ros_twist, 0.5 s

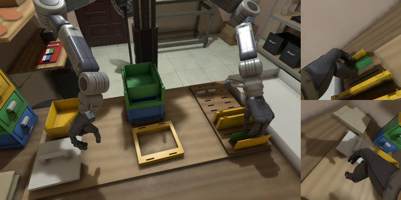R 630 -326 105, 15 22 -97, 8 -98 -20, 34, tips 15 22 124, 24 71 126, 6 71 126, -10 40 66, -21 39 59. L 685 271 84, 12 0 -99, -99 -1 -12, 12, tips 15 -33 125, 24 -60 125, 6 -60 125, -10 -40 66, -21 -39 60. Base. Camera 980 -164 627, -70 12 -70, 19 98 -2

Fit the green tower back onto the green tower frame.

right_twist: {linear: {x: 0.000, y: 0.000, z: 0.000}, angular: {x: 0.00, y: 0.00, z: 0.00}}
right_gripper: {position: 0.034}
right_thumb: {thumb_x: 0.000, thumb_y: 0.000, thumb_z: 0.000}
right_index: {index_x: 0.000, index_y: 0.000, index_z: 0.000}
right_middle: {middle_x: 0.000, middle_y: 0.000, middle_z: 0.000}
right_ring: {ring_x: 0.000, ring_y: 0.000, ring_z: 0.000}
right_little: {little_x: 0.000, little_y: 0.000, little_z: 0.000}
left_twist: {linear: {x: 0.000, y: 0.000, z: 0.003}, angular: {x: 0.00, y: 0.00, z: 0.00}}
left_gripper: {position: 0.000}
left_thumb: {thumb_x: 0.000, thumb_y: -0.011, thumb_z: 0.000}
left_index: {index_x: 0.000, index_y: 0.012, index_z: 0.000}
left_middle: {middle_x: 0.000, middle_y: 0.008, middle_z: 0.000}
left_ring: {ring_x: 0.000, ring_y: 0.000, ring_z: 0.000}
left_little: {little_x: 0.000, little_y: 0.000, little_z: 0.000}
cmd_vel: {linear: {x: 0.000, y: 0.000}, angular: {z: 0.000}}
